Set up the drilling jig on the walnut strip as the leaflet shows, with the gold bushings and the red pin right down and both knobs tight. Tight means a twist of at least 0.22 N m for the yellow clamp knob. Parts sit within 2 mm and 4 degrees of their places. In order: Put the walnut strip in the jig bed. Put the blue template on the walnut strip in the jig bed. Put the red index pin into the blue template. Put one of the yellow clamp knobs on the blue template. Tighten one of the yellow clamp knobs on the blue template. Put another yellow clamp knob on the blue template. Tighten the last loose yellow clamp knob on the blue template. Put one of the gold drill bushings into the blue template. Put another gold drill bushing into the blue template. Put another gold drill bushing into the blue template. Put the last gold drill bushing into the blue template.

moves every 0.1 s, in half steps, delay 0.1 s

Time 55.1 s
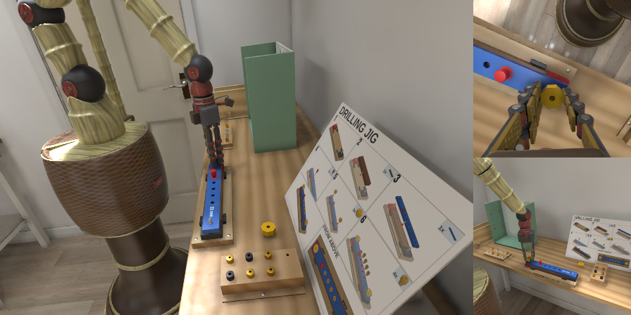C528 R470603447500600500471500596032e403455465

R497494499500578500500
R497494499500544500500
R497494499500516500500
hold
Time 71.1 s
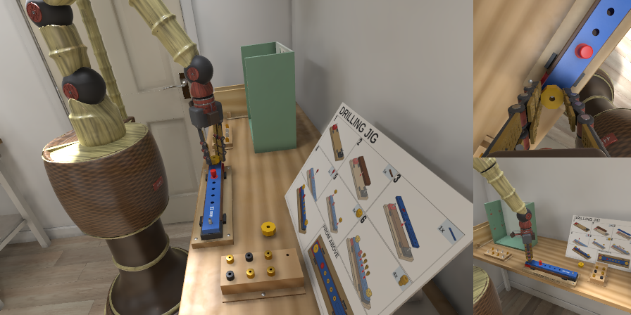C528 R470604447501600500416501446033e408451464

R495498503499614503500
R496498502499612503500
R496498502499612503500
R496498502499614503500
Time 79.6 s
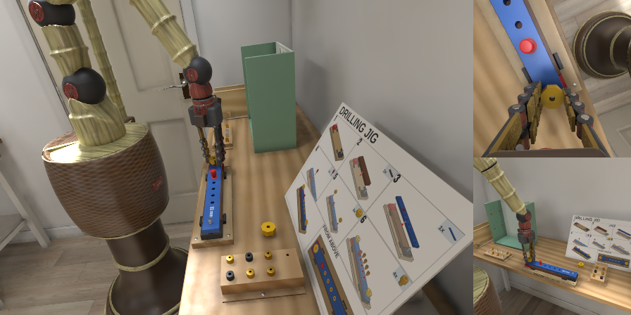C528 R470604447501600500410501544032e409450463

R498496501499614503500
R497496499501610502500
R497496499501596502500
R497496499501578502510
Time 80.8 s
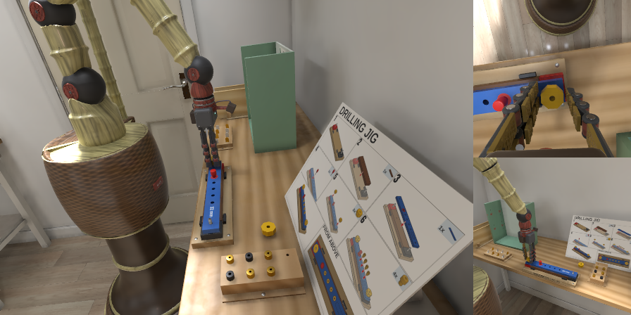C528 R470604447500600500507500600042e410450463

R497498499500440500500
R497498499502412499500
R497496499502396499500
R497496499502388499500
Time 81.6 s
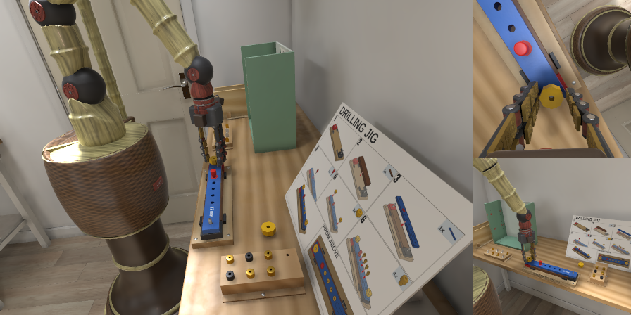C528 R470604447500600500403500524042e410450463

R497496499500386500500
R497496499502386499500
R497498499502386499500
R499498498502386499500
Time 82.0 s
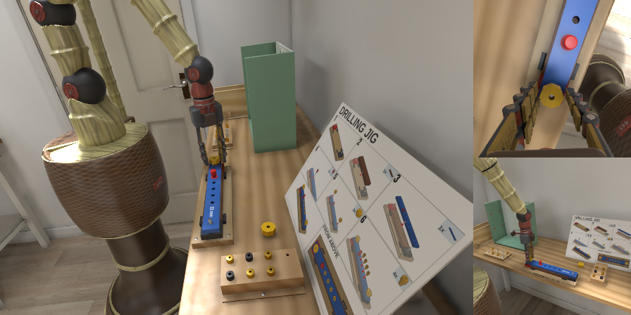C528 R470604447500600500412500453042e410450463

R497498499500386500500
R497496499500386500500
R497496499502386499500
R499496498503386501500
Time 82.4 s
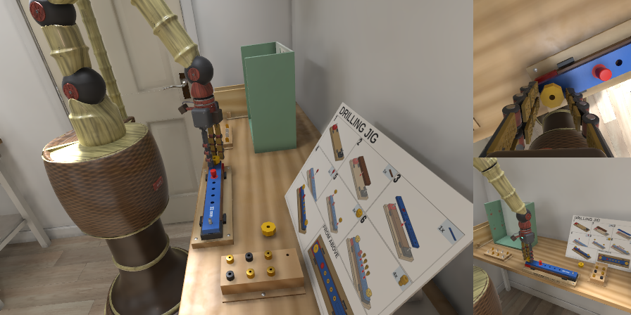C528 R470604447500600500475500403042e410450463

R497498499500386500500
R497498499502386499500
R497498499502388499500
R497498499502388499500
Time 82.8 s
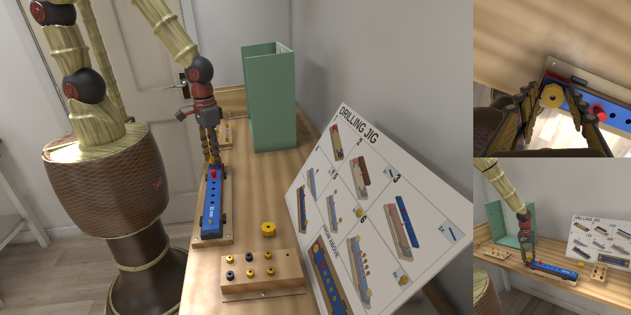C528 R470604447500600500554500416042e410450463

R497498499500386500500
R497496499500386500500
R497496499502386499500
R497498499502386499500
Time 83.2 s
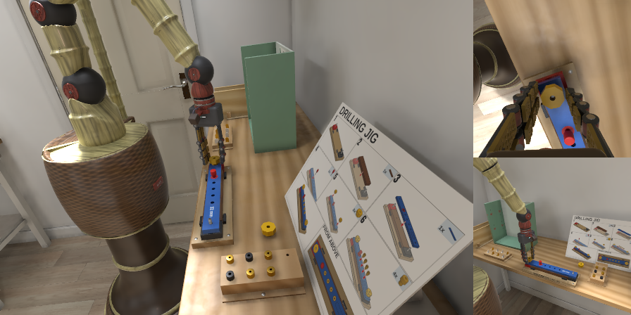C528 R470604447500600500599500483042e410450463

R497498499502388499500
R497496499502402499500
R499496498502424499500
R499496498500456500500
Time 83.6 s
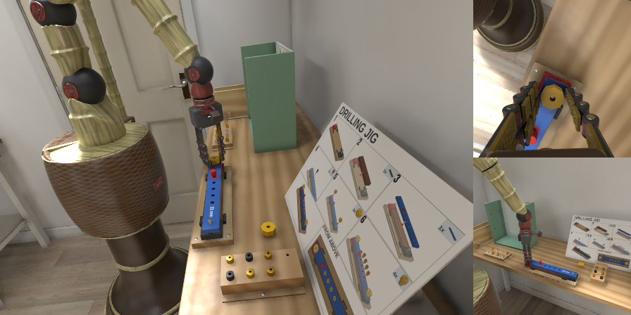C528 R470604447500600500584500555042e410450463

R497498499
hold
R497498499500500500481
hold
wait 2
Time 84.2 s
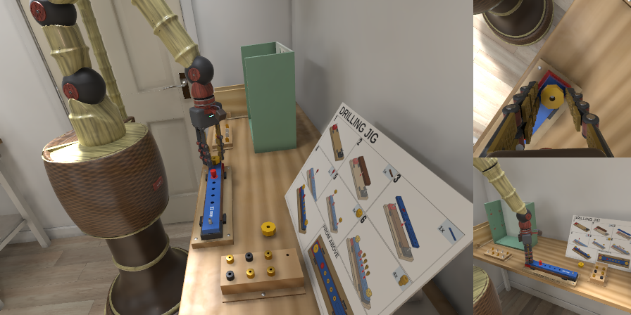C528 R470604447500600500576500565042e411450463

hold
hold
hold
hold
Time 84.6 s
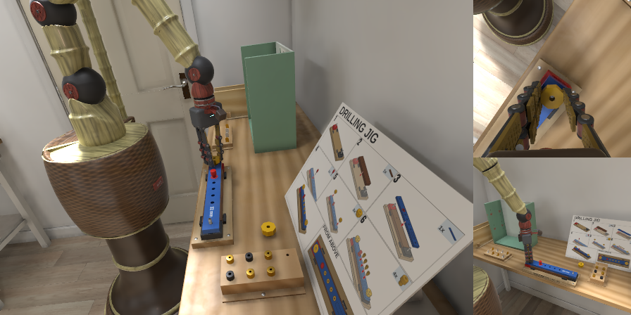C528 R470604447500600500576500565033e411450463

hold
hold
R497496499500504500500
R497496499500528500500
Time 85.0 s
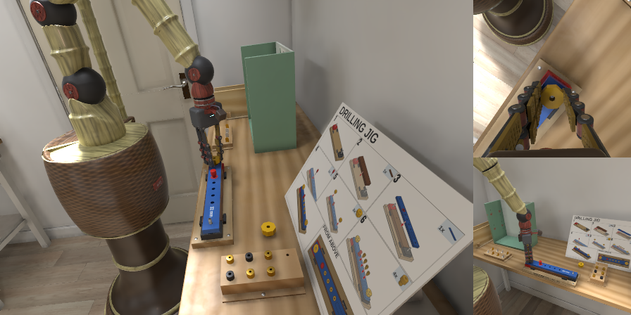C528 R470604447500600500576500565032e411450463

R497496499500554500500
R497496499500580500500
R497496499499596498500
R497496499498602501500
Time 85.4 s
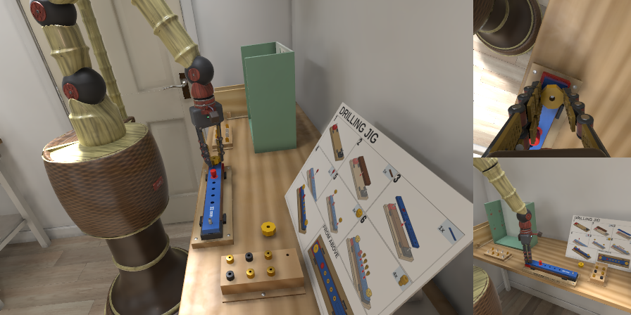C528 R470604447500600500594500535032e411450463

R496496497498604501500
R496496497498606501500
R496496497498604501500
R496496497498604501500
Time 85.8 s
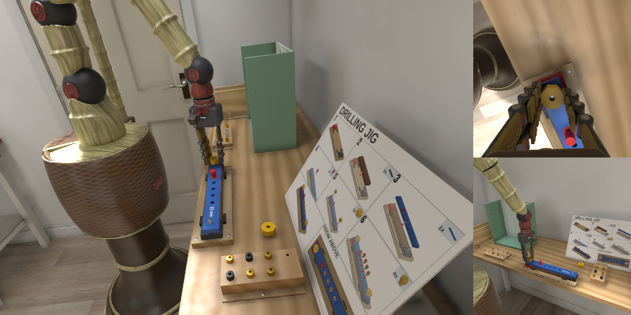C528 R470604447500600500592500461032e410450463

R495496498498604501500
R495496498498604501500
R495496498497604504500
R495496498497606504500
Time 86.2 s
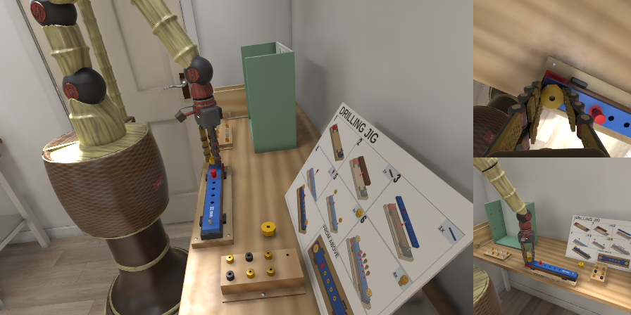C528 R470604447501600500540500408032e410450463

R496496500499606503500
R496496500498606501500
R496496500498604501500
R496496500498604501500
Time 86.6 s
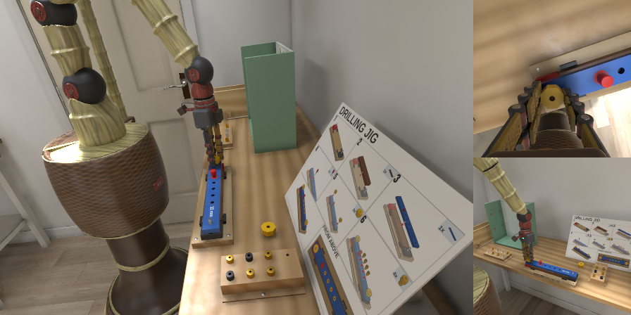C528 R470604447501600500457500410032e410450463

R496496500499606503500
R496496500499606503500
R496496500499604503500
R496496500499604503500
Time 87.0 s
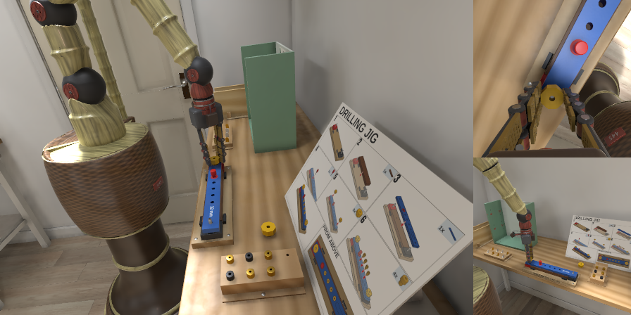C528 R470604447501600501410501456032e410450463

R496496500499604503500
R496496500499590503500
R496496500500574504500
R496496500500562504500
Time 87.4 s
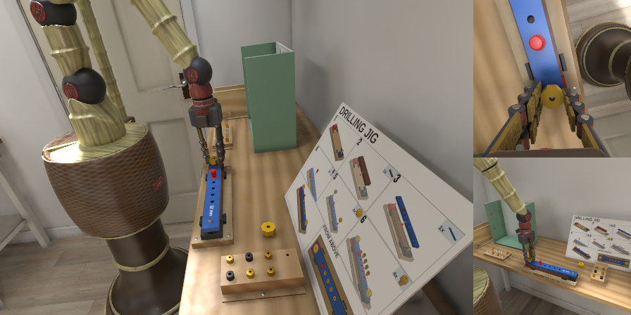C528 R470604447501600500405501531032e410450463

R496496500499554503500
R496496500499550503500
R496496500501548502500
R497496499501550502500
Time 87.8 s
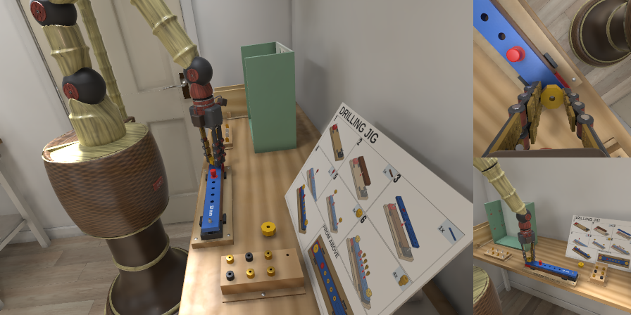C528 R470604447501600500421501561032e410450463

R497496499501550502500
R497496499501550502500
R497496499501548502500
R497496499501532502500
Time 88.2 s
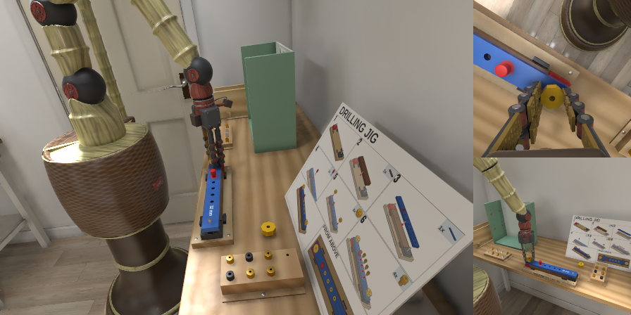C528 R470605447501600500446501584032e410450463

hold
hold
R498496501500522500500
R498496501500538500500
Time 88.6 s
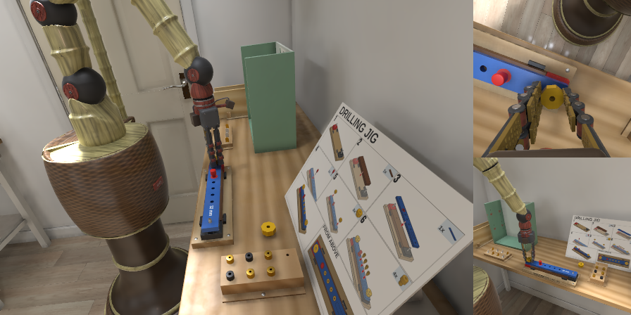C528 R470605447500600500457500590032e411450463

R497496499500548500500
R497496499501550502500
R499496498500548500500
R499496498500544500500
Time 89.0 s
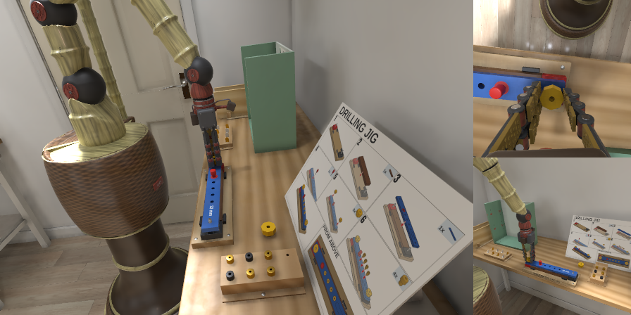C528 R470605447500600500485500599033e411450463

R496496497500530500500
hold
hold
hold
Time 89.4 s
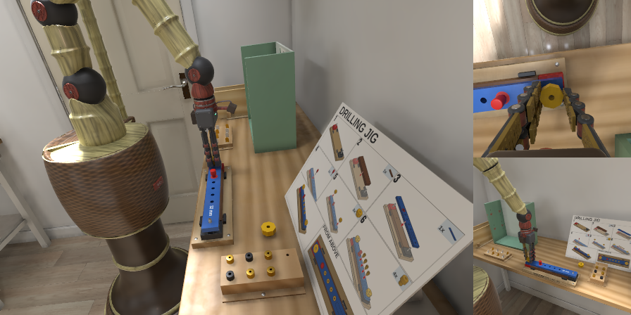C528 R470605447500600500505500600033e411450463

R495496498500502500511
hold
hold
hold
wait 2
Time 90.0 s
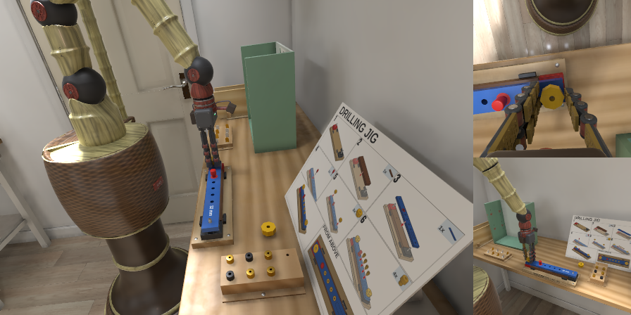C528 R470604447500600500506500600042e411450463

hold
hold
hold
R497478499
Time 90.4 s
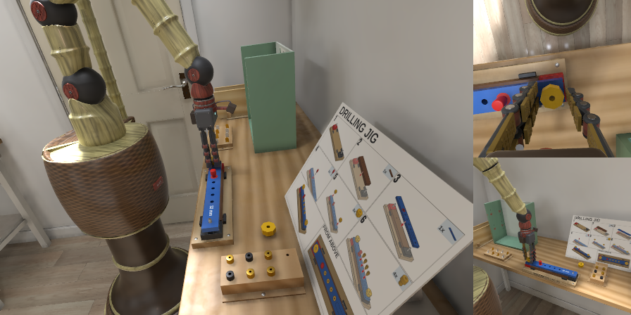C528 R470604447500600500506500600044e411450463

R498460496500496500508
R504440485500486500500
R510438471500470500500
R526456445502444499500
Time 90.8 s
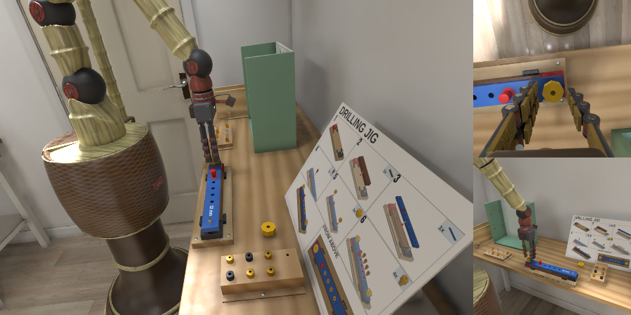C528 R471596445500600500499500600044e405446464

R536486424503422501500
R541502412501412502500
R542504410500410500500
R540502413499410498500
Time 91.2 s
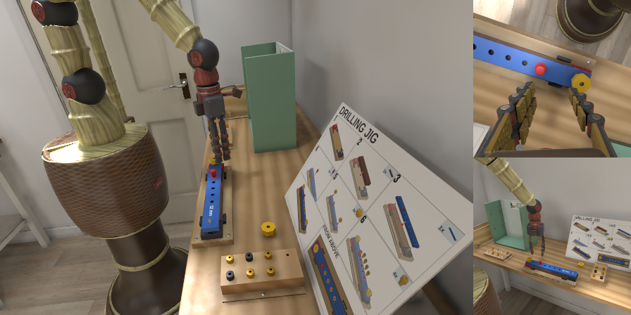C528 R478593432500600501454499589052e410448458

R538500414499408498500
R538502414499408498500
R540502413499408498500
R541504412499410498500
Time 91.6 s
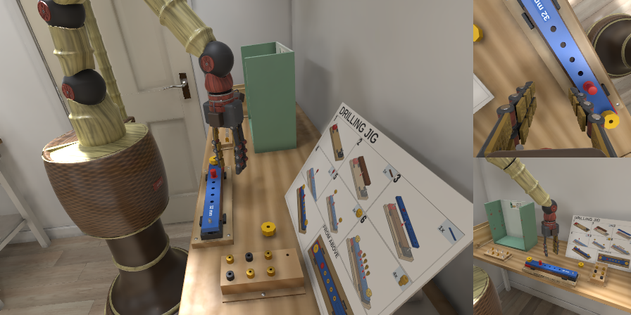C528 R487594414500600501409499541052e418453449

R541502412499410498500
R542502414499410498500
R540500415499408498500
R540502415499408498500
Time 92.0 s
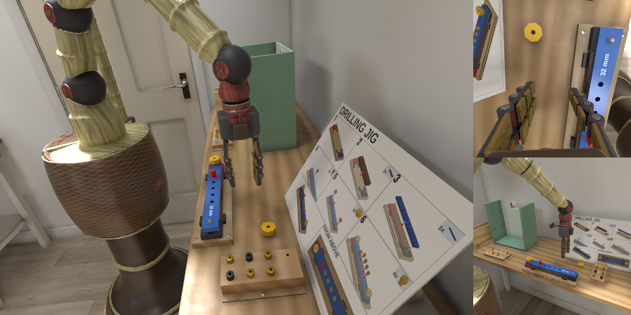C528 R496595395500600500403500477052e426460439

R537504417499412498500
R532516430499426498500
R525530447499442498500
R515538472499466498500
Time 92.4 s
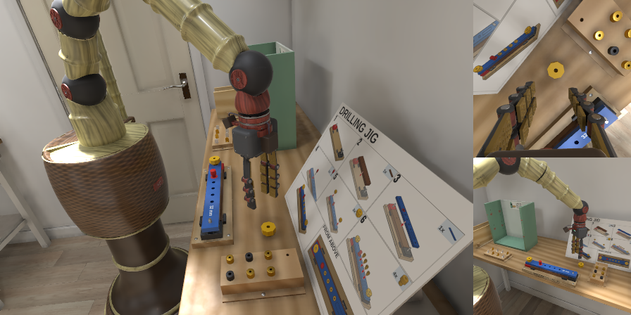C528 R505597378499600501434500425052e433470429

R504536491497486499500
R498520501497496499500
R497504504
hold
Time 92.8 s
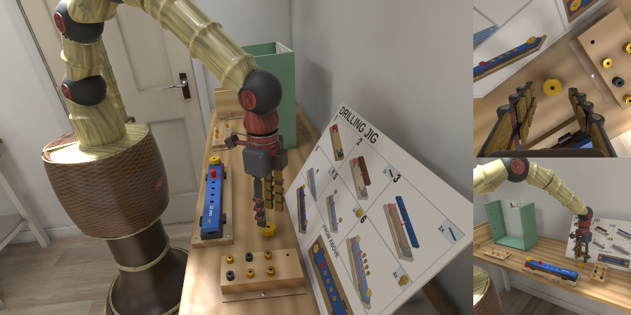C528 R507605374499600500447500415052e436475425

hold
hold
hold
R500496504
hold
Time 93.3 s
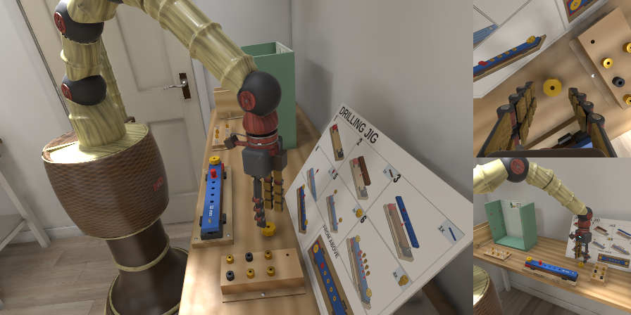C528 R507605374500600500447500415052e436475425

hold
hold
R497510504500502500500
R496524502500504500500
R496534502500504500500
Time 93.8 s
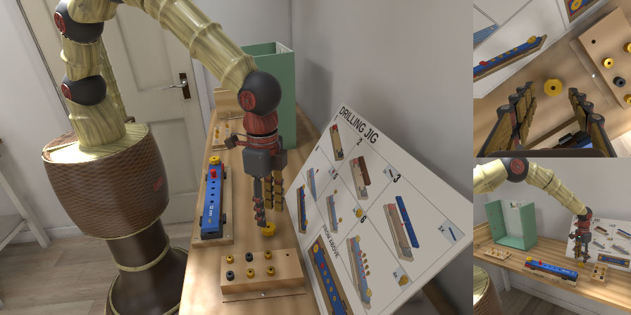C528 R507605374500600500447500415052e436476425

R498534501
R497532504
R497526504
R497514504
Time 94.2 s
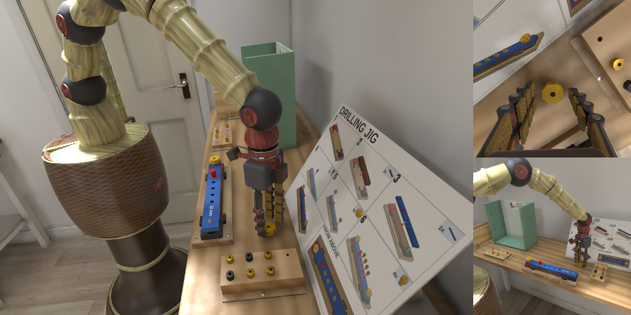C528 R507613374500600500445500416052e438480423

hold
hold
hold
R498496501500500500471
hold
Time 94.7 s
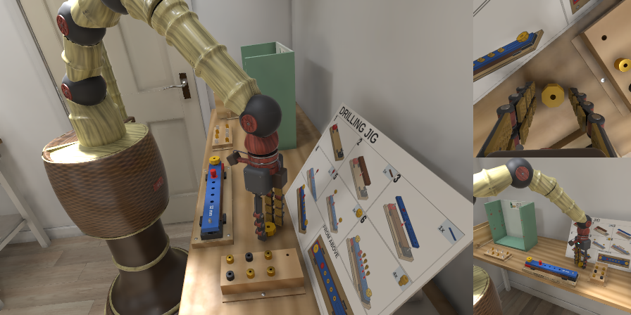C528 R506616374500600500445500416052e439481423

hold
hold
hold
hold
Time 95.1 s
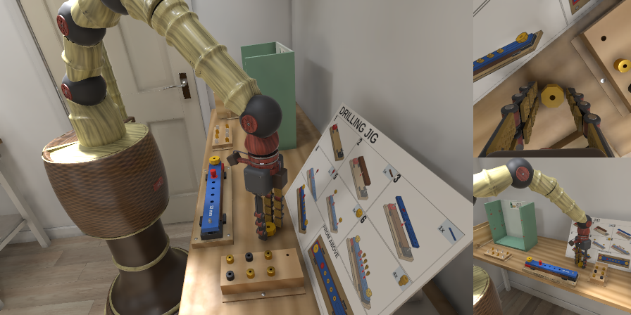C528 R507616374500600500445500416037e439481423

hold
hold
hold
hold
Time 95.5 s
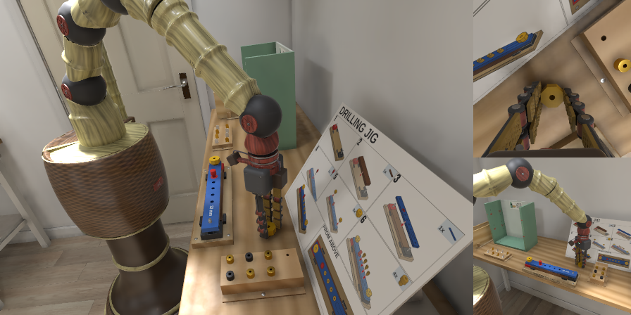C528 R506616374500600500445500416033e439481423

R497480504
R496462504500494500500
R488444504500474500500
R477444503502450499500
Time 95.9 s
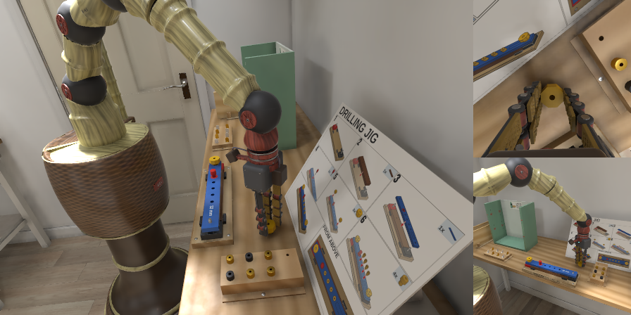C528 R506612374500600500446500416032e438479424

R468454503502430499500
R462470503500418500500
R462478503500412500500
R463478503500412500500
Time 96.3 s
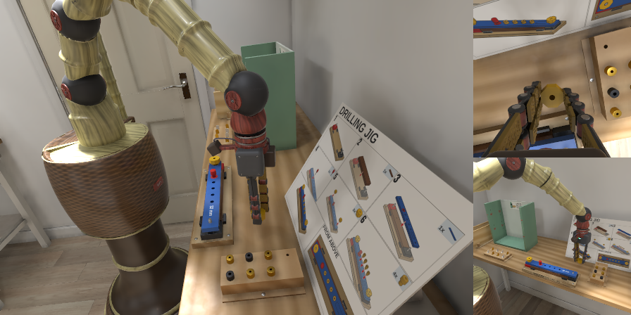C528 R500604374500600500490500401032e432472426

R462478503500412500500
R462476503500410500500
R462476503500410500500
R461476506501412502500
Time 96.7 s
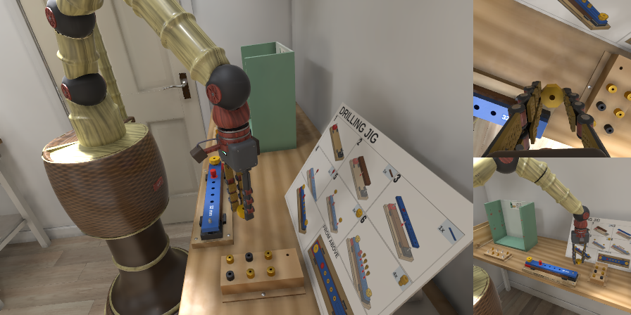C528 R492600374500600500552500415032e426467427

R461478506501412502500
R462478503502412499500
R462478503502410499500
R460478504500410500500
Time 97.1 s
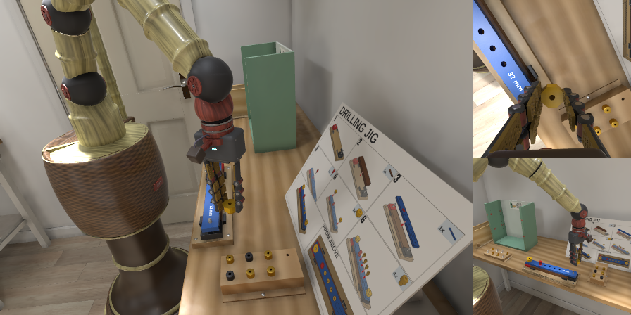C528 R484595375500600500596500471032e419461429

R462478503500412500500
R462480503500414500500
R466496503500418500500
R470516503500430500500
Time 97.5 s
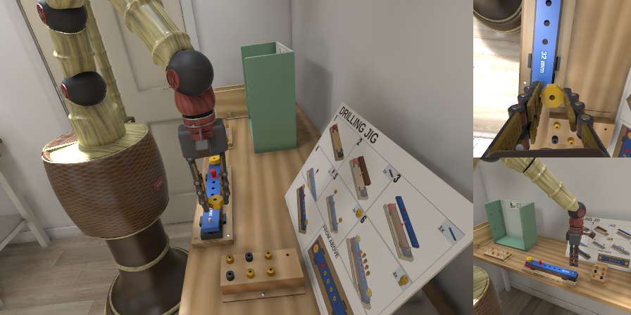C528 R476592375500600500597500526032e415457431

R479532504501458502500
R490534503501482502500
R499520503
hold
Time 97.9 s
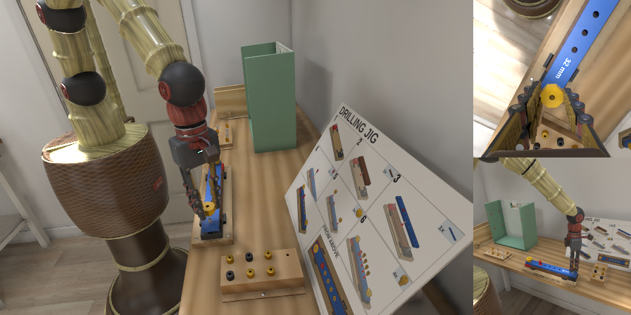C528 R472598375499600500582500557032e415459429

hold
hold
hold
hold
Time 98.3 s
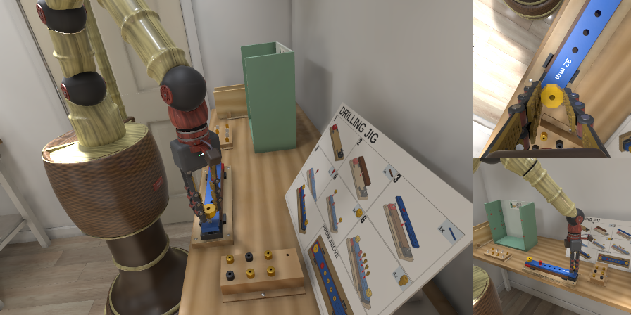C528 R472598375499600500582501557032e415459429

R497498499499500498500
R496498496
R496500497
R498502501
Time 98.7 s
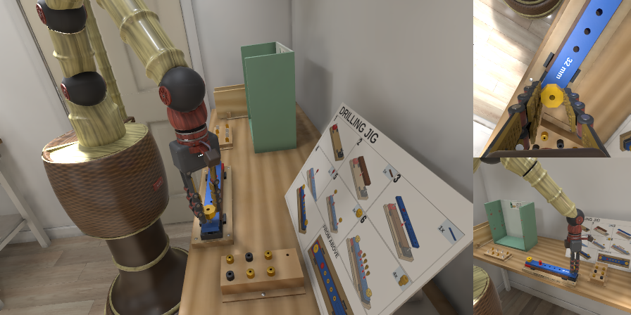C528 R472599374500600500582500557032e415460429

R499504503
R499506503
R499506503
R499506503
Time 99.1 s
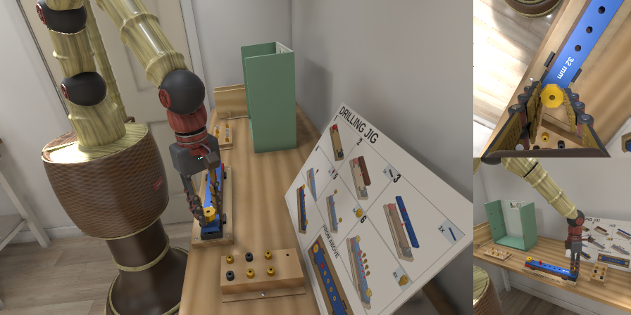C528 R472600374500600500582500557032e416460428

hold
hold
hold
R497500504
R497506504
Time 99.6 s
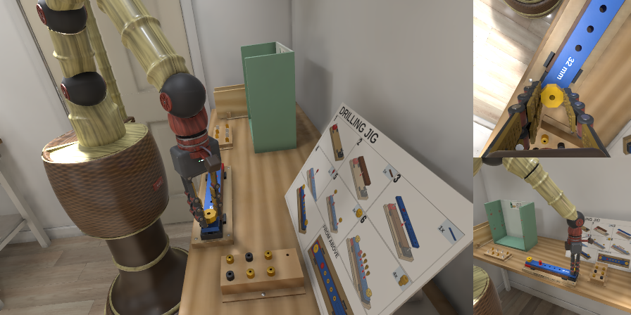C528 R472601374500600500582500557032e416461428

R499506503
R498502501500504500500
R499502503500530500500
R499502503500560500500
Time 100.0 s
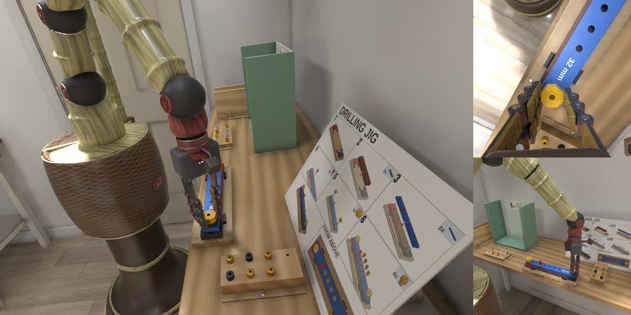C528 R472602374500600500582500557033e417461428

R499502503500586500500
R499502503500604500500
R499502503498614501500
R499502503498616501500
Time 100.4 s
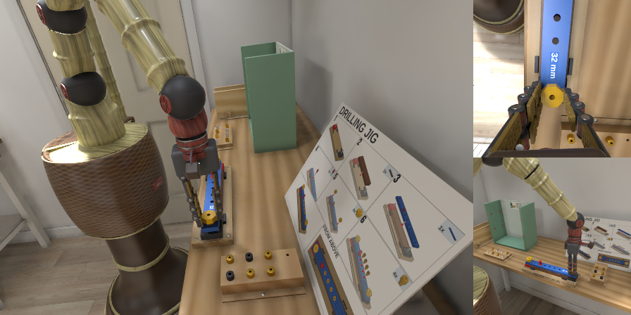C528 R472602374500600500600500493033e417461427

R498502501498616501500
R498500501499614503500
R498500501499614503500
R499500503499616503500
